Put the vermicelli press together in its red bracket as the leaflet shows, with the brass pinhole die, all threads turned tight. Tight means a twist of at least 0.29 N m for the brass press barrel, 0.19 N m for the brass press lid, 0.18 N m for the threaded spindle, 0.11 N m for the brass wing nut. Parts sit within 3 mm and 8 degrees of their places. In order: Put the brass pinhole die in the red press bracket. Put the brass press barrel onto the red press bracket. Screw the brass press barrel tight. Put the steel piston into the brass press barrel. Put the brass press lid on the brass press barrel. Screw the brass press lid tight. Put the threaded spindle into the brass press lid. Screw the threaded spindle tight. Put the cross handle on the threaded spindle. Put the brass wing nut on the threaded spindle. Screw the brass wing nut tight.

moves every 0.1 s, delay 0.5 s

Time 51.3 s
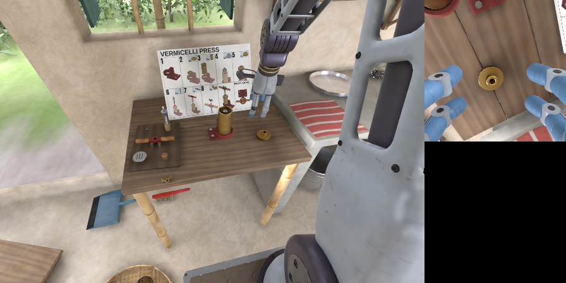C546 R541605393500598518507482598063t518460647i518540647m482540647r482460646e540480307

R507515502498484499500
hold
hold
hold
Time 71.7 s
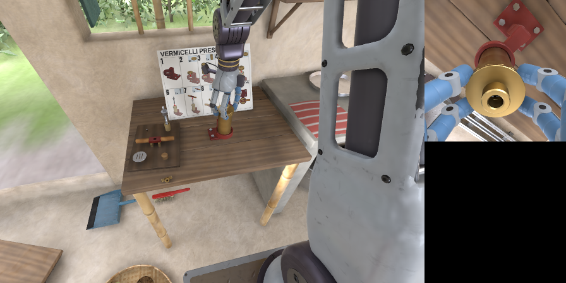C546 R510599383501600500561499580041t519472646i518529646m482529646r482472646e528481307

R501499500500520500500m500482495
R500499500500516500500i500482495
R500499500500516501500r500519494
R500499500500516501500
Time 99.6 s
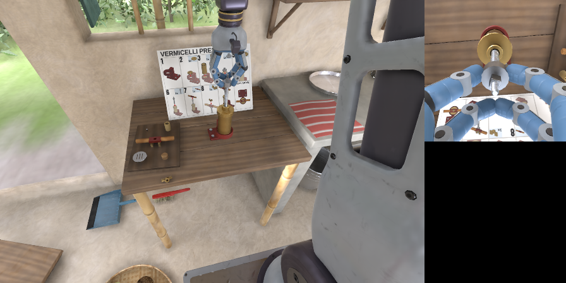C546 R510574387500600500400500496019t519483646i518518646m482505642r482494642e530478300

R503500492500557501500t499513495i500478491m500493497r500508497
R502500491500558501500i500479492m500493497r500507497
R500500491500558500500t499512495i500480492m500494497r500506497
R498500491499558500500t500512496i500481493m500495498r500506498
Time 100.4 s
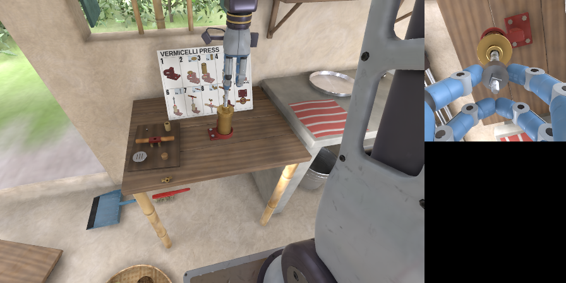C546 R514574382500600500513500599020t518482646i518518647m482506642r482494643e532476295

R492501497499558501500i500484494m500497499r500503498
R492501499500558501500
R492500501500558500500
R493500503499556500500m500496498r500504498
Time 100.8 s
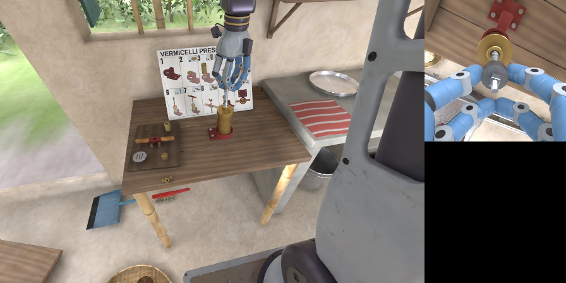C546 R513574379500600500584500554020t519482647i518518647m482506643r482494643e532475293

R494500504499549501500
R496500503500539501500
R497500502500522500500
hold
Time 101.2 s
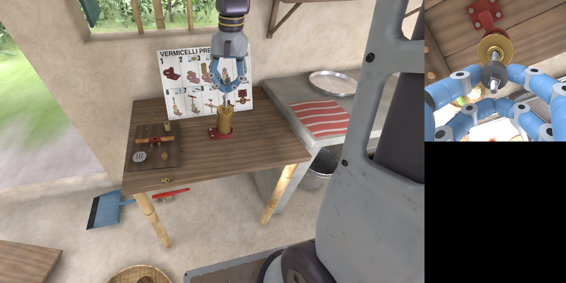C546 R509574379500600500595501470020t519482647i518518647m482506643r482493643e531475293

R499500499500501500500
hold
Rt500509497i500487496m500497499r500503499
R499500499500498500500t500503499i500496499m500499500r500501500
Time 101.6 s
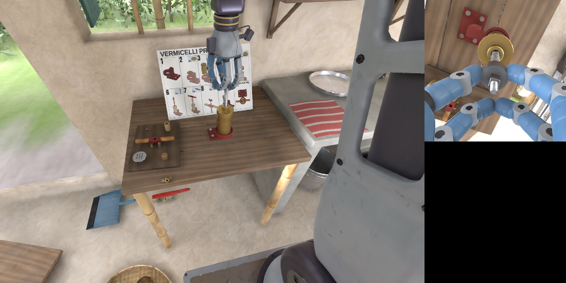C546 R507574381500600500551500414020t519482647i518518647m482506643r482493643e530476295

R500500499500494500500t500499500i500501500m500501500r500499500
R501500497500484500500
R502500496500472499500t500499500i500501500m500501500r500499500
R504500495500459499500m500501500r500499500
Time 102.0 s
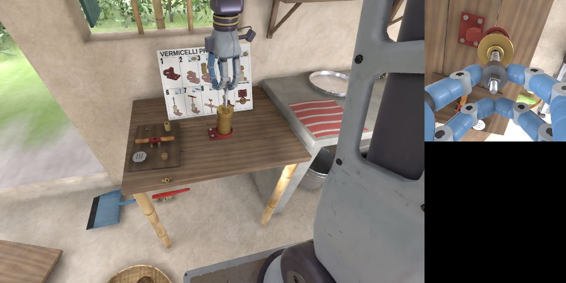C546 R507574381500600501545500411020t519482647i518518647m482506643r482493643e530476295

R506501495500450500500t500497500i500503500m500503500r500497500
R508500496500447500500t500496499i500503499m500504500r500497500
R508500498500447499500m500503500r500497500
R508500500500446499500t499500500i500501500m500508502r500493502
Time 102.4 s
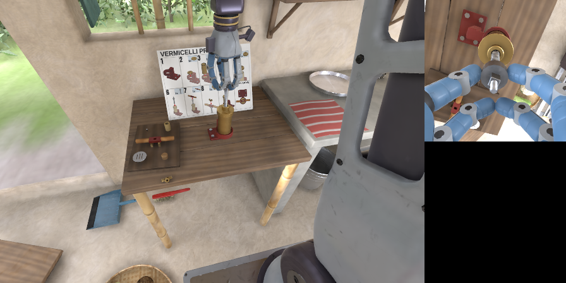C546 R507574381500600501555501416024t519480647i518519647m482507643r482492643e530476295

R508500502500446499500t500502500m500509502r500491502
R508500503500446499500m500509503r500491503
R507500504500446500500t500501500i500499500m500506502
R506500506500446500500
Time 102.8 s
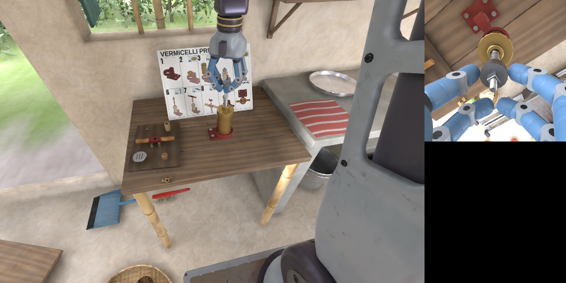C546 R509574379500600500596500471028t519477647i518522647m482509643r482490643e531475293

R505500507501447500500m500502501r500498501
R503500508501447499500
R501500508500446499500
R499500508500446499500
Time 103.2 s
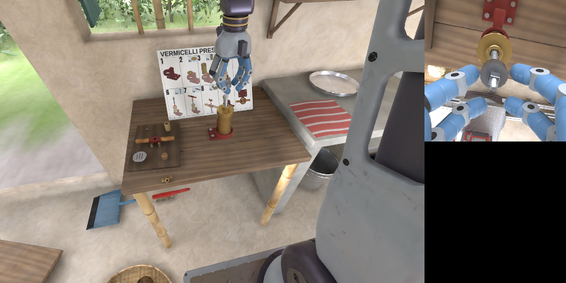C546 R513574379500600500587500549029t519478646i518523647m482518645r482482645e532475293

R498500508500446500500
R497500507500446500500
R496500506500446499500
R494499505501446499500
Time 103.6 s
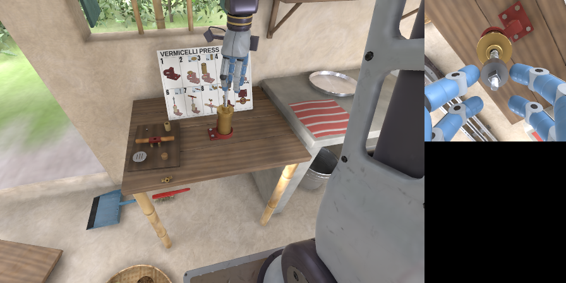C546 R515574382500600500524500597028t518478646i518522647m482521646r482479647e532476295

R492500505500447500500
R492500503500447500500
R492501501500446499500
R492500499501446499500
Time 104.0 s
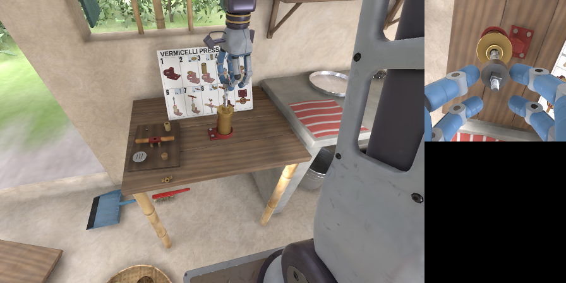C546 R514574385500600500446500584028t518478646i518522647m482521647r482478647e532477298

R492500498501446500500
R493499496500446500500
R494500495500447499500
R495500494500447499500
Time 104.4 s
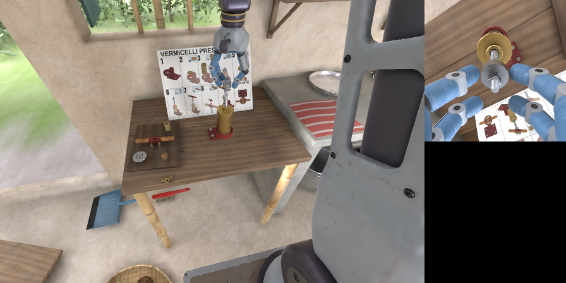C546 R511574387500600500402500519028t518478646i518522647m482521647r482478647e531478300

R496500493500447500500
R498501493500453500500
R499500494500462500500
R499500497500478500500
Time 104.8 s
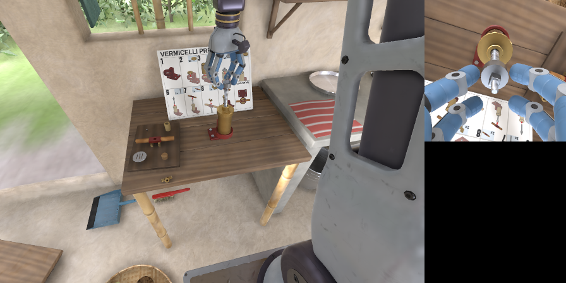C546 R508574386500600500419500441028t518478646i518522647m482521647r482478647e529478300

hold
hold
hold
R500500500500503500500t500503500i500496500m500496500r500504500
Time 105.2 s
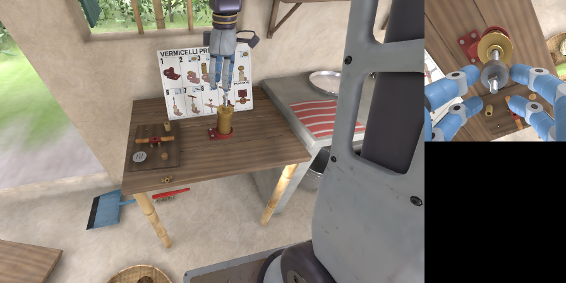C546 R506574384500600500482500402028t518478646i518522647m482521647r482478647e529477298

R500499501500508500500t500505500i500495500m500495500r500505500
R501499503500519500500i500495500m500495500r500505500
R502500505500532500500t500503499i500496499m500496499r500504499
R503501506500545500500t500512495i500482493m500484493r500516493
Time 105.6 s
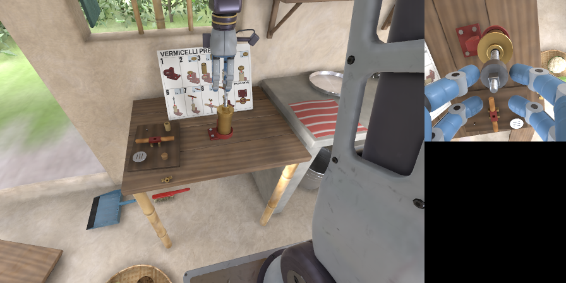C546 R506574383500600500502500400028t518478646i518522647m482521647r482478647e529477297

R503501507500553500500t500520491i500471485m500474486r500527486
R505500507500557501500t500520491i500470485m500476487r500525487
R507500506500558501500t500522491i500469485m500482491r500518491
R508500504500558501500t500521491m500484492r500516492
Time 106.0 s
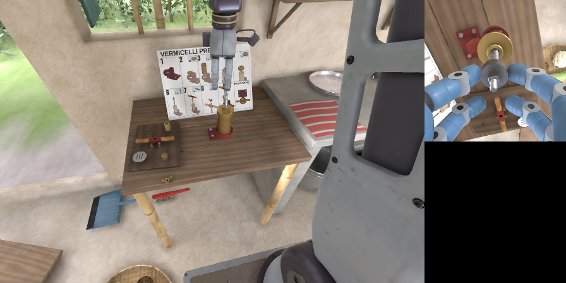C546 R506574383500600500487500401023t518480647i518519647m482517647r482482647e529477298

R509500503500557500500t500520491i500470486
R509500501500557500500t500518492i500472487m500486493r500514493
R508500499500558501500t500517493i500473488m500487494r500513494
R508500497500558501500t500516494i500474489m500488495r500512495
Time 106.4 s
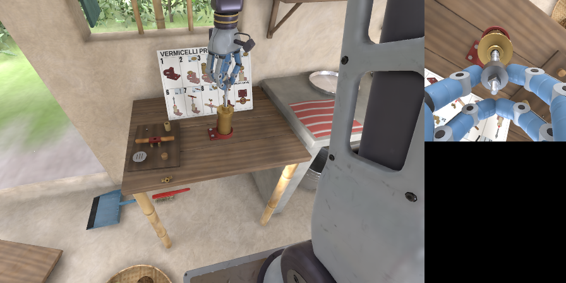C546 R508574386500600500423500437020t518482646i518518646m482506641r482495641e529478300

R508500495500557501500i500475489m500489495r500511495
R507500494500557501500t500515494i500476490
R505500493500558501500t500514494i500477490m500491495r500509495
R503500492499558500500t500513495i500478491m500492496r500508496
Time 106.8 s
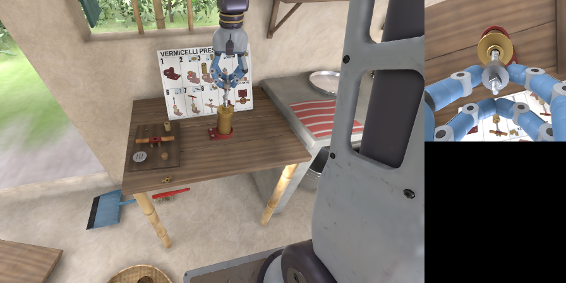C546 R511575387501600500402500518019t518483646i518518646m482505642r482495642e530478300

R502500491499558500500t500512496i500479492m500493497r500507497
R500500491500557501500i500480492
R498500491500557501500m500494497r500506497
R496500492500558500500t500512495i500481492
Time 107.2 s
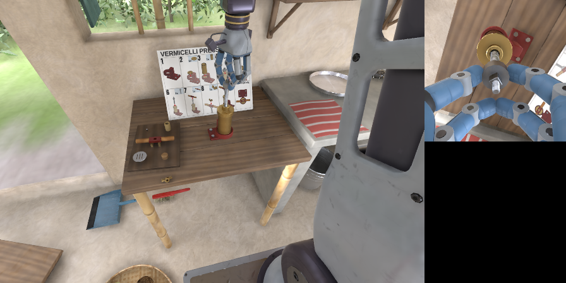C546 R514575385500600500450500587020t518483646i518518647m482506642r482495643e532477298

R495500493500558500500t500511496i500482493m500495498r500505498
R494500494500558501500i500483493m500496498r500504498
R492500496500557501500t500511496
R492500498499557501500i500484494
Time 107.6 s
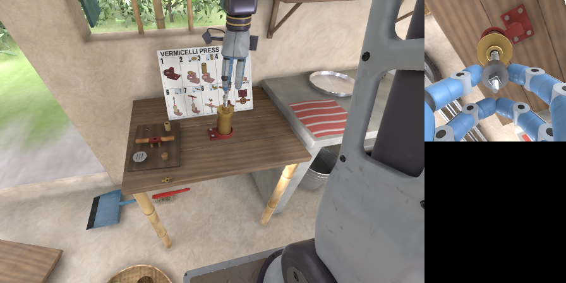C546 R514575382500600500534500594020t518482647i518518647m482506643r482494643e532476295

R492500500499558501500
R492500502500558500500
R492500503500556500500
R494500504500549501500
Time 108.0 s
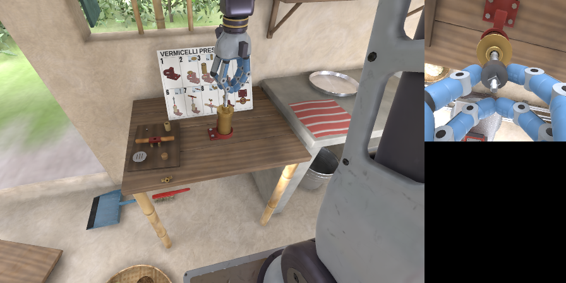C546 R512575379500600501594500534020t519481647i518518647m482506643r482494643e532475293

R496500504500539501500
R497500502500522500500
R499500500500508500500
hold
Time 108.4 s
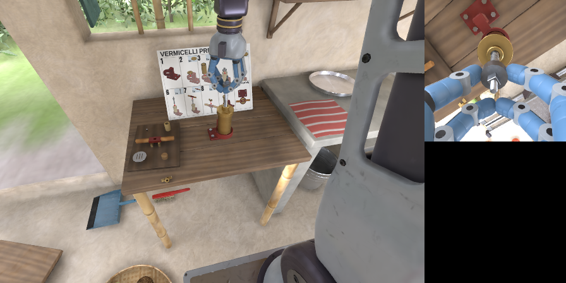C546 R508575379500600500587500451020t519481647i518518647m482506643r482494643e531475294

hold
R499500499500498500500t500508497i500488496m500497499r500503499
R500500499500495500500t500503499i500496499m500499500r500501500
R501500498500484500500t500499500i500501500m500501500r500499500
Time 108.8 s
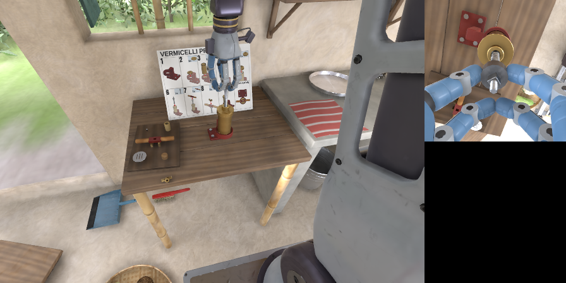C546 R507575381500600501547500412020t519481647i518518647m482506643r482494643e530476296

R502500496500471499500
R504500495500458499500t500499500m500501500r500499500
R507500495500448499500t500499500i500501500m500501500r500499500
R509500497500443499500t500497500i500503500m500503500r500497500
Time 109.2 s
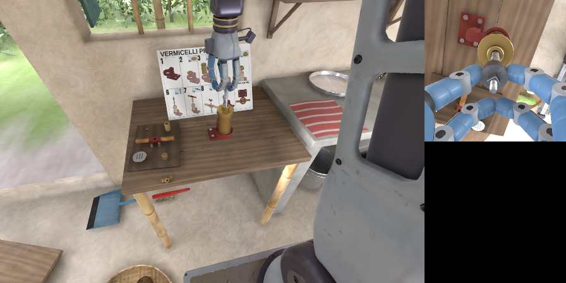C546 R506575381500600501546501411020t519481647i518518647m482506643r482494643e530476295

R508500498500442499500t500496500m500503500r500497500
R508500500500442500500m500504500r500496500
R509500502500442500500t500500499m500508502r500492502
R509500504500442499500t500502500m500509503r500491503
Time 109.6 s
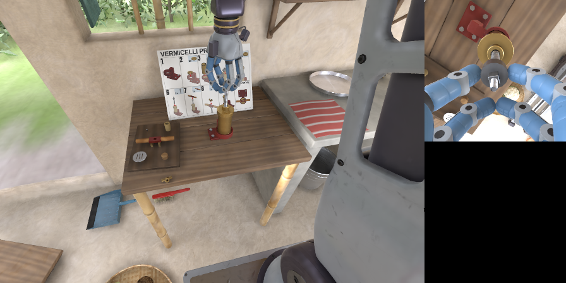C546 R507575379500600500577500437024t519480647i518520647m482508643r482492643e530475294

R507500506500442499500i500499500m500508503r500491503
R505500507500443499500m500506502
R504500508500443499500
R502500508500442499500r500498500
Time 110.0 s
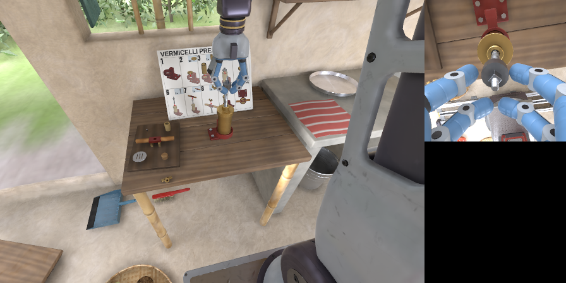C546 R511575378500600500598500518031t519476647i518522647m482511643r482490643e532475293

R500500509500442500500
R498500508500442500500r500499500
R497500508501442499500
R495500507501442499500
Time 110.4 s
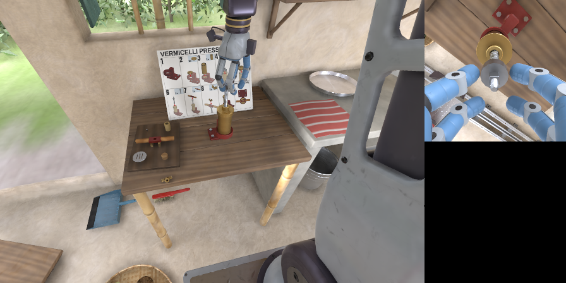C546 R514575381500600500550500587028t519478647i518522647m482520646r482480646e532475295

R493500506500443499500
R492500504500443499500
R492500503500444500500
R493500501500451500500
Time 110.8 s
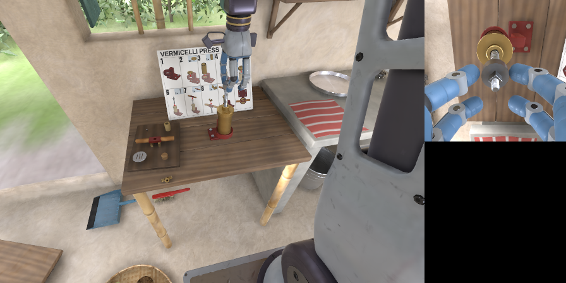C546 R515575384500600500466500594028t519478647i518522647m482521646r482478646e532477298

R494500500500461499500
R496500499500478499500
R499500500500492500500
hold
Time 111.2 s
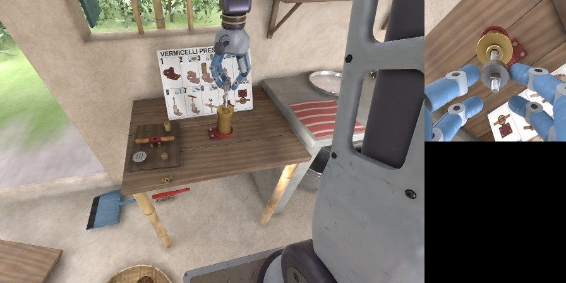C546 R512575387501600500406500534028t519478647i518522647m482521646r482478646e531478300

hold
R500500500500504500500t500503499i500497499m500499500r500501500
R501501500500509501500t500506499i500494499m500495500r500504500
R503501501500520501500t500506500i500494500
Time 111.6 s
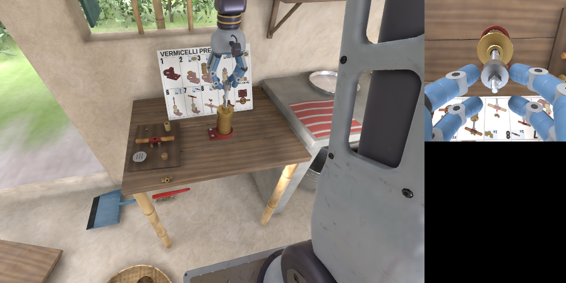C546 R509575387501600500402501478028t519478647i518522647m482521646r482478646e530478301

R505500501499531500500t500499500i500499500m500495500r500504500
R506500499499541500500t500504498i500493497m500494498r500506498
R507501498500548500500t500515493i500477490m500481491r500520491
R507500497500550501500t500525489i500466483m500470484r500530484
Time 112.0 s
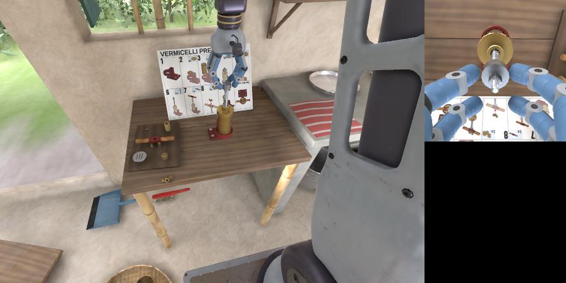C546 R509575387500600500402500479027t519478647i518521647m482521646r482478646e530478301

R507500496500551501500t500525488i500465481m500473484r500527484
R506500494500551500500i500466482m500480489r500520489
R504500494500551500500t500523490i500467483m500482490r500518491
R503500493499551501500t500522491i500468485m500483492r500517492
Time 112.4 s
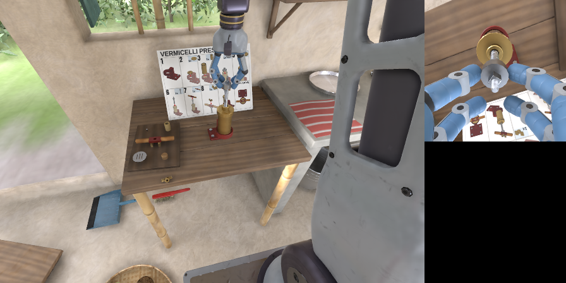C546 R511575387500600500402500522023t519480647i518519647m482516646r482483646e530478301

R502500493499550501500t500521491i500470485m500484492r500516492
R500500493500550500500t500520491i500471486m500485492r500515492
R499500492500551500500t500519492i500473487m500487493r500513493
R497500493500551501500t500517493i500475489m500489494r500511495
